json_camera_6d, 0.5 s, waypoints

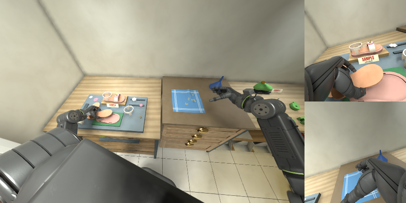R 313 -38 526, -75 6 65, 46 -66 59, 81, tips 13 -10 103, 18 89 104, 3 90 105, -11 90 102, -24 88 86. L -355 84 690, 39 46 80, 27 77 -58, 30, tips 13 -9 105, 13 -65 106, 5 -38 52, -9 -35 47, -18 -35 43. Base. Camera 665, 0 -63 -78
{"right": {"position": [0.313, -0.038, 0.526], "rotation": [-0.466, -0.751, -0.469, 0.464, -0.658, 0.593], "gripper": 0.081, "thumb": [0.013, -0.010, 0.103], "index": [0.018, 0.089, 0.104], "middle": [0.003, 0.090, 0.105], "ring": [-0.011, 0.090, 0.102], "little": [-0.024, 0.088, 0.086]}, "left": {"position": [-0.355, 0.084, 0.690], "rotation": [0.879, -0.444, -0.172, 0.274, 0.767, -0.580], "gripper": 0.030, "thumb": [0.013, -0.009, 0.105], "index": [0.013, -0.065, 0.106], "middle": [0.005, -0.038, 0.052], "ring": [-0.009, -0.035, 0.047], "little": [-0.018, -0.035, 0.043]}, "base": [0.000, 0.000, 0.000]}

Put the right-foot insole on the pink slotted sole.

{"right": {"position": [0.313, -0.038, 0.526], "rotation": [-0.465, -0.751, -0.469, 0.464, -0.658, 0.593], "gripper": 0.081, "thumb": [0.013, -0.010, 0.103], "index": [0.018, 0.089, 0.104], "middle": [0.003, 0.090, 0.105], "ring": [-0.011, 0.090, 0.102], "little": [-0.024, 0.088, 0.086]}, "left": {"position": [-0.314, 0.103, 0.691], "rotation": [0.913, -0.188, -0.362, -0.083, 0.784, -0.616], "gripper": 0.014, "thumb": [0.015, -0.020, 0.104], "index": [0.013, -0.054, 0.104], "middle": [0.005, -0.038, 0.052], "ring": [-0.009, -0.036, 0.047], "little": [-0.018, -0.035, 0.043]}, "base": [0.000, 0.000, 0.000]}
